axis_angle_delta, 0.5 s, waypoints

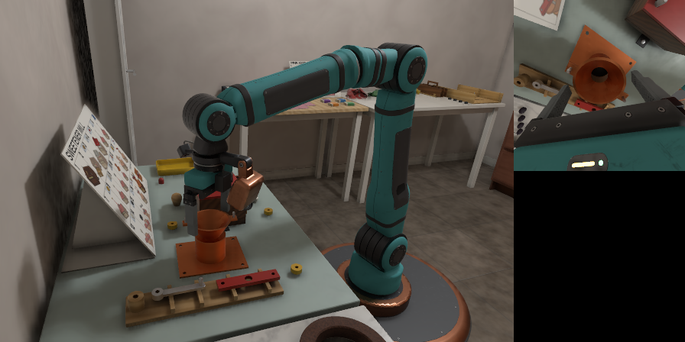R 696 24 105, 0 0 -100, -86 -52 0, 110. Base. Camera 957 650 506, -47 -79 -39, -87 50 4

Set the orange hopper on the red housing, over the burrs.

position: 0.0 0.0 -1.6; rotation: -0.92 0.12 -0.36 0.9
base: 0.0 0.0 0.0
